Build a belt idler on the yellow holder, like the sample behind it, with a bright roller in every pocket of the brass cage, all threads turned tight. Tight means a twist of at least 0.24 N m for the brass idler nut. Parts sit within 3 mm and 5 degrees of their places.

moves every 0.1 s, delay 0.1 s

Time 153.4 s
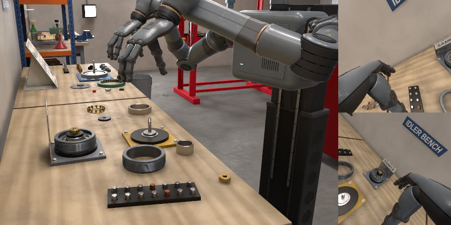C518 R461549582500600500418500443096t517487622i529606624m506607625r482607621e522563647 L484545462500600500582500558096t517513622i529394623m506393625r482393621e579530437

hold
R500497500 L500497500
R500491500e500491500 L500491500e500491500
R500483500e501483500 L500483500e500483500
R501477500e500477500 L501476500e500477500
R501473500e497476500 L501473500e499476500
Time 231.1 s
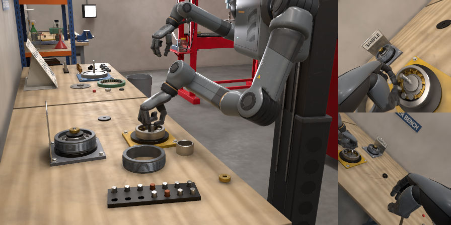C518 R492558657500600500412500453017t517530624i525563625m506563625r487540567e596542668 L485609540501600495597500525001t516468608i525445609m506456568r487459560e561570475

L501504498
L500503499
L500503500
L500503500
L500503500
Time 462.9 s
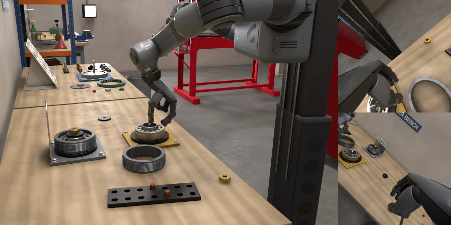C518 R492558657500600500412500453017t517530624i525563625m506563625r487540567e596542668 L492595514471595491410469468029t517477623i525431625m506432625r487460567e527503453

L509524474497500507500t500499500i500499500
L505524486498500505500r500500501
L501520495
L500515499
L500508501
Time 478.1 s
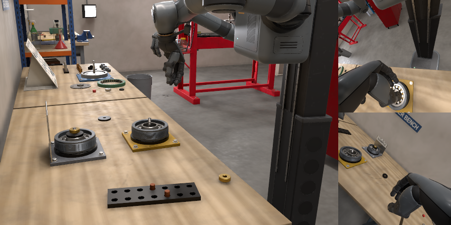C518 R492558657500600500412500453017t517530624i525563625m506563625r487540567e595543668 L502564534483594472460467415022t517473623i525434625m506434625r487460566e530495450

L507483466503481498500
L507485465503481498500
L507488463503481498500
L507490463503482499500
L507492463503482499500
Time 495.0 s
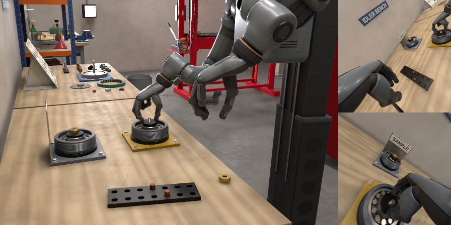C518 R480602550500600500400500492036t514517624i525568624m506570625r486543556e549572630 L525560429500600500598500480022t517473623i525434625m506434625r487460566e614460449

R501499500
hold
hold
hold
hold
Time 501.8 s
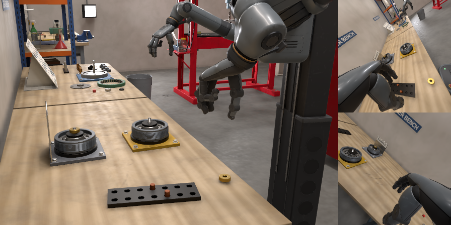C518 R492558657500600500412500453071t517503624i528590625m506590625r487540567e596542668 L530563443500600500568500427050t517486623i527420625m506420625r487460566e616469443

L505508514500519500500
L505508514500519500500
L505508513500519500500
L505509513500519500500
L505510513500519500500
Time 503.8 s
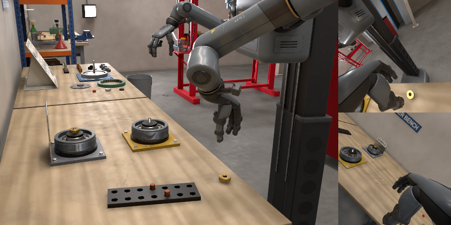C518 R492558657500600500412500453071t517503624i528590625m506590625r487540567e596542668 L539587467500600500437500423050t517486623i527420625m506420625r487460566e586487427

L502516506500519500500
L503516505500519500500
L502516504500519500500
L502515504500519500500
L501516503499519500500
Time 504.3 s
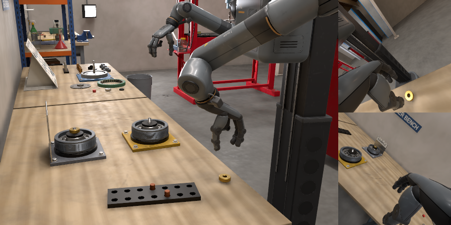C518 R492558657500600500412500453071t517503624i528590625m506590625r487540567e596542668 L540596470500600501414500450050t517486623i527420625m506420625r487460566e577496426

L501516503499519501500
L501517502500518501500
L501517501500518500500e485513502
L500517501500516500500
L499516501500510500500
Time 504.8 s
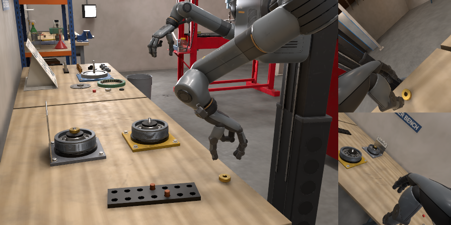C518 R492558657500600500412500453071t517503624i528590625m506590625r487540567e596542668 L541605471500600500402500482050t517486623i527420625m506420625r487460566e569504427

L500514500
L500508500
L501503500
hold
hold
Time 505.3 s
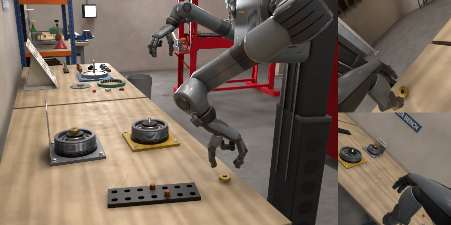C518 R492558657500600500412500453071t517503624i528590625m506590625r487540567e596542668 L540611472500600500400500491050t517486623i527420625m506420625r487460566e566508428

L500508500
L499517500
L499519500
L499515500
L500511500
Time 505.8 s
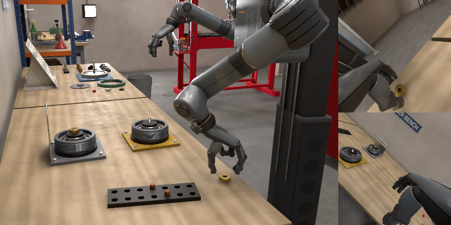C518 R492558657500600500412500453071t517503624i528590625m506590625r487540567e596542668 L540616472501600500400501491050t517486623i527420625m506420625r487460566e564512429

L500507500
hold
hold
Lt500496500i500503500m500503500
Lt500494500i500505500m500505500
Lt500494500m500505500
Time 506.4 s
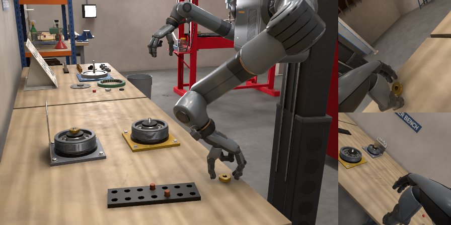C518 R492558657500600500412500453071t517503624i528590625m506590625r487540567e596542668 L540620472500600500400500491049t517486623i527421625m506420625r487460566e563514429

Lt500496500i500505500m500505500
Lt500497500i500505500m500505500
Lt500497500i500505500m500505500
Lt500497500i500505500m500505500
Lt500496500i500505500m500505500
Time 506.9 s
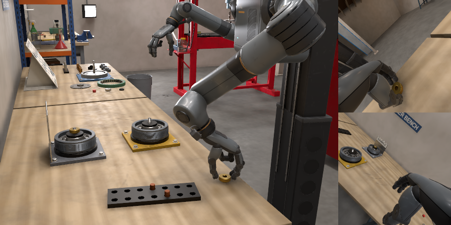C518 R492558657500600500412500453071t517503624i528590625m506590625r487540567e596542668 L540620472500600500400500491034t517479623i526429625m506429625r487460566e563514429

Lt500496500i500505500m500505500
Lt500499500i499505500m500502500
Lt500495499i500503499m500503499
Lt501487497i500505498m500505497r500500497
Lt502481495i499507497m500508496
Lt501486497i500505499m500505498r500500497
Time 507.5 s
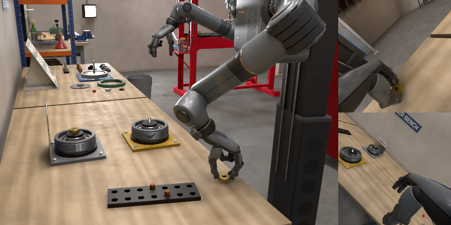C518 R492558657500600500412500453071t517503624i528590625m506590625r487540567e596542668 L540620472500600500400500491026t517476623i525434624m506434624r487460566e563514429

L501501500t501493499i500504500m500503500r500500497
Lt501497500i500502500m500502500
Lr500499498
L501501500
L501495500
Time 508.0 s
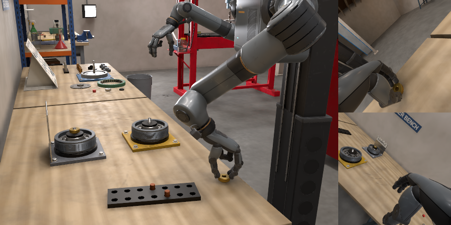C518 R492558657500600500412500453071t517503624i528590625m506590625r487540567e596542668 L540619472500600500400500491023t517474623i525435624m506435624r487460561e564514429

R500500500 L500488500500499500500
L499480501500495500500t500495499i500502500m500503500r500500501
L498476502500489500500t500495499i500503500m500503500
L497476504500485500500t499501501i500500501m500500501r500501506
L497485504500489500500t499499502i500503501m500503501
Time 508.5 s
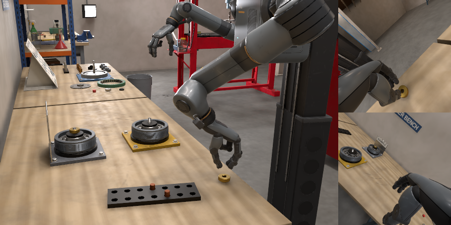C518 R492558657500600500412500453071t517503624i528590625m506590625r487540567e596542668 L540610472500600500402500480013t517468622i525438624m506438624r487459562e566509428

Lt499499501i500504500m500504500
Lt500495500i499506500m500505500
L500500500t500494500i499506500m500505500
Lt500495500i500505500m500505500
Li500504500m500502500
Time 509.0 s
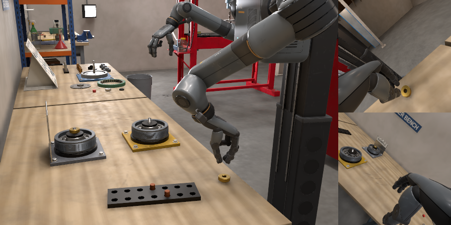C518 R492558657500600500412500453071t517503624i528590625m506590625r487540567e596542668 L539608473500600500404500474004t517464624i524444625m506444625r487460567e568506427

L500499500500505500500t500507500i501491500m500492500
L500498499500513500500t500513500i501486500m500485500
L500498499500518500500t500518500i501485499m500482500
L501498499500519500500t500518500i502481500m500482500
L501498499500519500500
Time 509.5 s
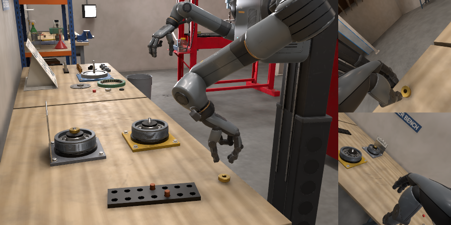C518 R492558657500600500412500453071t517503624i528590625m506590625r487540567e596542668 L539607473500600500400500493030t517477624i525432624m506429625r487460567e567507428

L501498498499519500500m500494500
L502498498499520500500
L501499498500519500500
L501501498500519500500
L501503498500518500500
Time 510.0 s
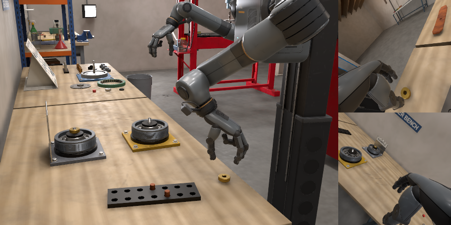C518 R492558657500600500412500453071t517503624i528590625m506590625r487540567e596542668 L540606472500600500403500525050t516487624i527420625m506420625r487460567e564509428

L501506499500513500500
L501511499
L500511499
hold
L500501500
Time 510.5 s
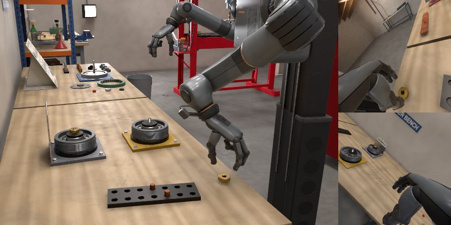C518 R492558657500600500412500453071t517503624i528590625m506590625r487540567e596542668 L540610471500600500410500543050t516487624i527420625m506420625r487460567e563512429

hold
hold
L500506501
L501516502
L501521502
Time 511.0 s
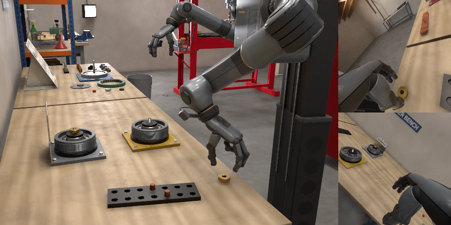C518 R492558657500600500412500453071t517503624i528590625m506590625r487540567e596542668 L540611472500600500410500543050t516487624i527420625m506420625r487460567e562513429

L501520501
L500514500
L500509500
L500505500
hold
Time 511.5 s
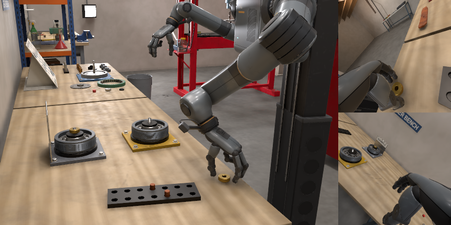C518 R492558657500600500412500453071t517503624i528590625m506590625r487540567e596542668 L540620472500600500410500543050t516487624i527420625m506420625r487460567e560519431

hold
Lt500496500i500503500m500503500
Lt500494500i500505500m500505500
Lt500494500i500505500m500505500
Lt500495500i499506500m500505500
Lt500496500i499506500m500505500
Lt500495500i499506500m500505500
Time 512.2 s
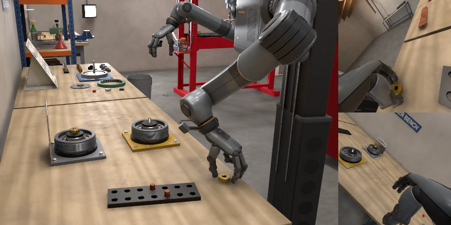C518 R492558657500600500412500453071t517503624i528590625m506590625r487540567e596542668 L540621472500600500410500543040t517481624i526425625m506425625r487460567e560519431

Lt500495500i499506500m500505500
Lt500495500i499506500m500505500
Lt500500499i500501500m500505500
Lm500505500
Lt501492498i500505498m500502499
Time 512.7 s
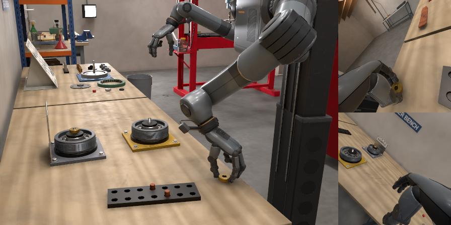C518 R492558657500600500412500453071t517503624i528590625m506590625r487540567e596542668 L540620472500600500410500543029t516477624i525432625m506433625r487460567e560519431

Lt502484497i499509498m500503498r500500497
Lt501483497m500504498
Lm500505498r500500497
Li499509498r500500497
Lt502485497r500500497
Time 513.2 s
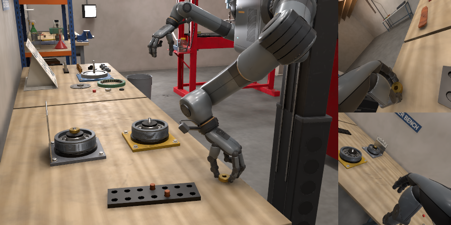C518 R492558657500600500412500453071t517503624i528590625m506590625r487540567e596542668 L540621472500600500410500543026t516476623i525432625m506433625r487460564e560519431

Lm500506498r500500497
L500499500
L500492500r500500497
L500485500500499500500
L500480501500493500500
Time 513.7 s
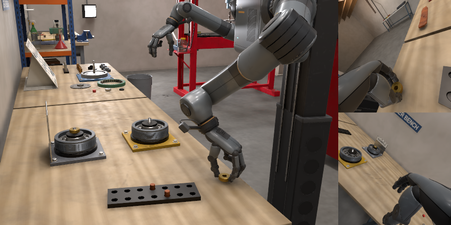C518 R492558657500600500412500453071t517503624i528590625m506590625r487540567e596542668 L540620472500600500410500543026t516476624i525432625m506433625r487460560e561518431

L499478503500487500500t502484496i499510497r500499499e503482496
L496477504500483500500t502482495i499511497m500507497
L495478505500482500500t503480495i499512497m500508497r500499499
L494480507500481499500r500499499
L493481509500481499500r500499499
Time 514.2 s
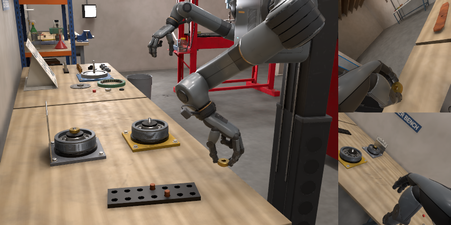C518 R492558657500600500412500453071t517503624i528590625m506590625r487540567e596542668 L539609474500600500403500524026t516475624i525433625m506434624r487459558e563510429

L492482511500480500500
L491484513500480500500
L490485514500481500500
L489486514500481500500
L488488514501481500500
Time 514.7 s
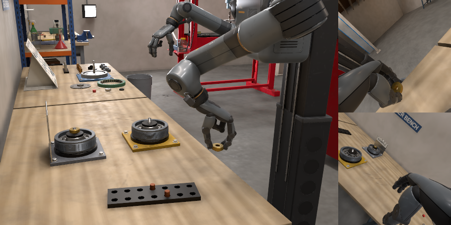C518 R492558657500600500412500453071t517503624i528590625m506590625r487540567e596542668 L535599479500600500401500488026t516475624i525433625m506434624r487458557e564506429

L488489515501481500500
L488489516500481499500
L488490516500481500500
L488492517500481500500
L488493517501481500500
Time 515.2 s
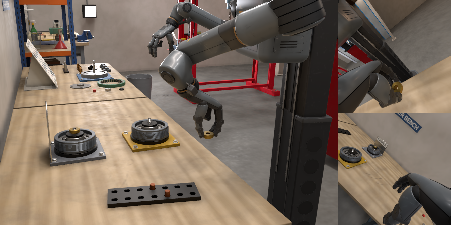C518 R492558657500600500412500453071t517503624i528590625m506590625r487540567e596542668 L528593488500600500413500450026t516475624i525433625m506434624r487458557e563504429

L488493517501481500500
L487493516500481500500e498497500
L487494517500481500500e497497500
L487495517500481500500e498498501
L487496518501481500500
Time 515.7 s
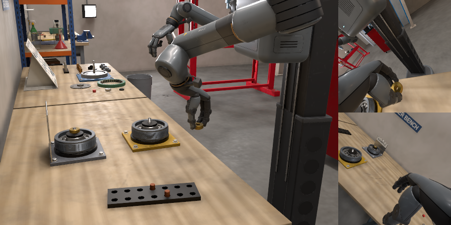C518 R492558657500600500412500453071t517503624i528590625m506590625r487540567e596542668 L522589496500600499434500425026t516475624i525433625m506434624r487458557e562504429

L487496518501481501500
L487496518500481501500
L489497516500483500500
L493498510501489500500
hold
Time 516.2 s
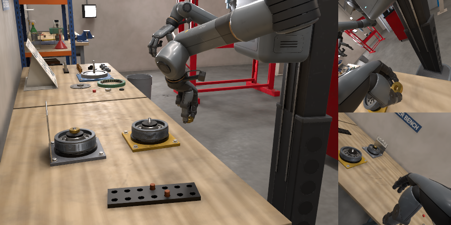C518 R492558657500600500412500453071t517503624i528590625m506590625r487540567e596542668 L514587507500600500466500406026t516475624i525433625m506434624r487458557e560504430

hold
hold
hold
L495499507500492500500
L489498515499484500500
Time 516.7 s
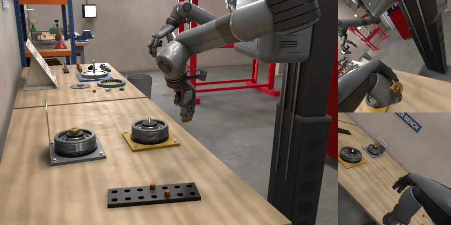C518 R492558657500600500412500453071t517503624i528590625m506590625r487540567e596542668 L513587508500600501470501405026t516475624i525433625m506434624r487458557e561504429

L487498519500481500500
L486498518500481500500
L487498518500481500500
L487499518500481501500e494502502
L486500517500480501500e493504503
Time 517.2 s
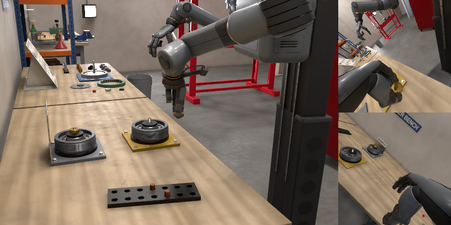C518 R492558657500600500412500453071t517503624i528590625m506590625r487540567e596542668 L507586517501600500502500400026t516475624i525433625m506434624r487458557e558506430

L486499518500480500500
L487499519501481500500
L487500519501481501500
L486501517500480501500
L486501517500480501500
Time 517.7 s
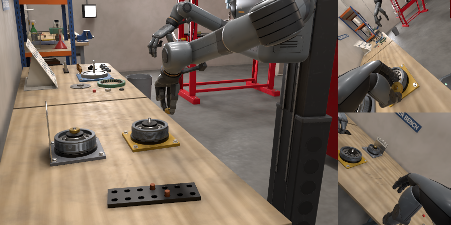C518 R492558657500600500412500453071t517503624i528590625m506590625r487540567e596542668 L499586526501600500537500407026t516475624i525433625m506434624r487458557e554511433

L486501518500481501500
L486502518500480501500
L486503518500480501500
L487503517500481500500
L486503517499480500500
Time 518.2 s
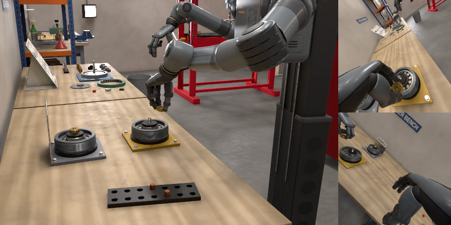C518 R492558657500600500412500453071t517503624i528590625m506590625r487540567e596542668 L493587535500600500565500424026t516475624i525433625m506434624r487458557e549526439

L487504518499480501500
L487505518500481501500
L487506517500481500500
L487507516500481500500
L489509516500481501500e488518527
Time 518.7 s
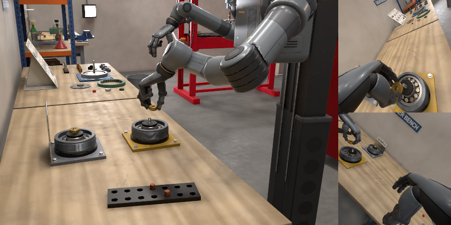C518 R492558657500600500412500453071t517503624i528590625m506590625r487540567e596542668 L485590545500600500589500455026t516475624i525433625m506434624r487458557e543540451

L493512510499487501500
L497513504499494500500
L499509500500498500500
hold
hold
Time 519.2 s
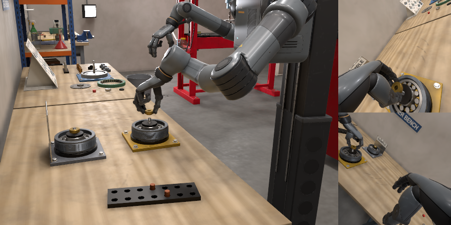C518 R492558657500600500412500453071t517503624i528590625m506590625r487540567e596542668 L481596550500600500597500474026t516475624i525433625m506434624r487458557e540546459

hold
hold
L501500499
L502502497
L501504497
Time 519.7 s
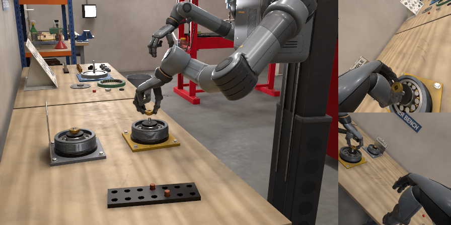C518 R492558657500600500412500453071t517503624i528590625m506590625r487540567e596542668 L482596550500600500596500474026t516475624i525433625m506434624r487458557e540546459

L501505499
L500505500
L500505500
L500506500
L501506500
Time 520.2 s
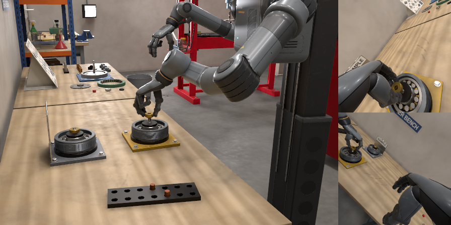C518 R492558657500600500412500453071t517503624i528590625m506590625r487540567e596542668 L482598549500600500596500474026t516475624i525433625m506434624r487458557e541547459

L501505500
L500505500
L500506500
L500506500
L500505500
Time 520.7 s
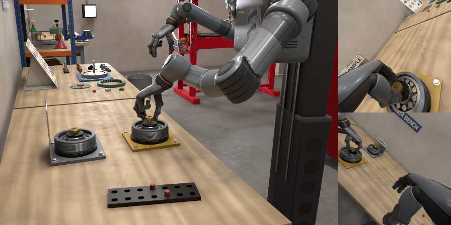C518 R492558657500600500412500453071t517503624i528590625m506590625r487540567e596542668 L482601549500600500596500474026t516475624i525433625m506434624r487458557e542548459

L500500500
hold
hold
hold
hold
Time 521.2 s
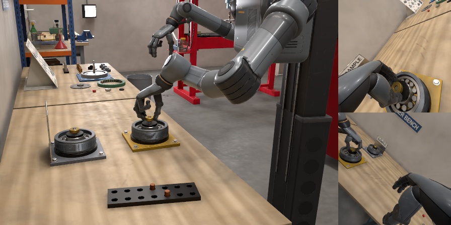C518 R492558657500600500412500453071t517503624i528590625m506590625r487540567e596542668 L482601549500600500596500474026t516476624i525433625m506434624r487458557e542549459

hold
L500500500500523500500
L501501500500546500500
L501501500500553500500e481451480
L501501500500551499500
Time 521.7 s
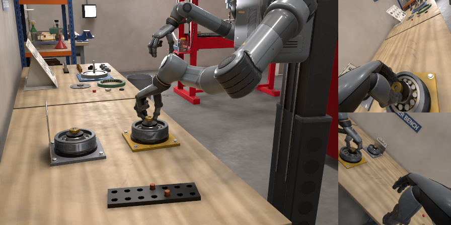C518 R492558657500600500412500453071t517503624i528590625m506590625r487540567e596542668 L482602549500600500583500444026t516475624i525433625m506434624r487458557e540542454

L501501499500546499500
L501501499500540499500
L501501498500535500500
L501501498500536500500e485488516
L501501499500538499500e492514517
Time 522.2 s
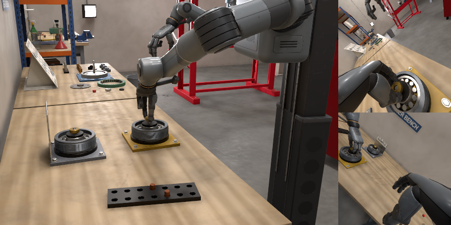C518 R492558657500600500412500453071t517503624i528590625m506590625r487540567e596542668 L482602549499600500517500401026t517475624i525433625m506434624r487458557e526516456

L501500500500540499500t502482495i499513496r500499500
L501500500500546499500
L501500500500552500500
L501500500500556500500
L501500499500556500500e483500552
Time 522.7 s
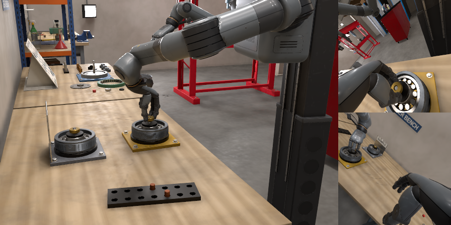C518 R492558657500600500412500453071t517503624i528590625m506590625r487540567e596542668 L482602549500600500441500419026t516475624i525433625m506434624r486457556e520524471

L501500499499557500500
L500500499499557501500e489491552
L501500499499556501500
L500501499499556501500t502482496i499510497m500506498e497492537
L500501499499557501500t501492498i500505499m500502499
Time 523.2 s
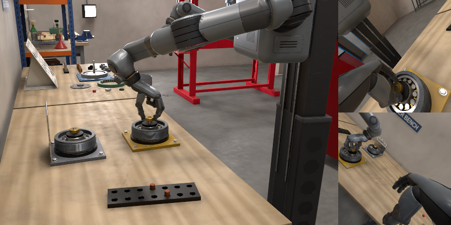C518 R492558657500600500412500453071t517503624i528590625m506590625r487540567e596542668 L482602549500600501401500510026t516476624i525434625m506434624r486457557e514522497

L500500499500556501500t499500500i500499500m500499500e498490516
L500501499500540501500t500501500i500499500m500499500
L500501499499517501500t500501500i500498500m500498500
Lt500501500i500498500m500497500
L500500500t500503500i500496500m500496500
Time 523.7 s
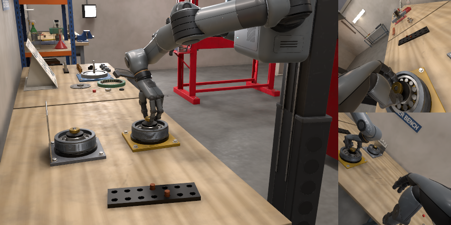C518 R492558657500600500412500453071t517503624i528590625m506590625r487540567e596542668 L482602549500600500435500576029t516479624i525432625m506433624r486457557e513518504

L500500500500500500500t500505500i501494500m500493500r500502504
Lr500503506
Lt500501500r500502507
Lt500499500r500501506
L500500500500487500500
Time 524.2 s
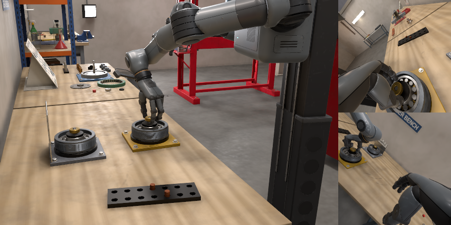C518 R492558657500600500412500453071t517503624i528590625m506590625r487540567e596542668 L482602549500600500436500577042t516483624i526425625m506425624r487460562e513518505

L500500500500466500500t500499500
L500500500500453500500r500500501e501507489
L499500499500449500500
L499500500500448500500
L500500500501448500500e503503463
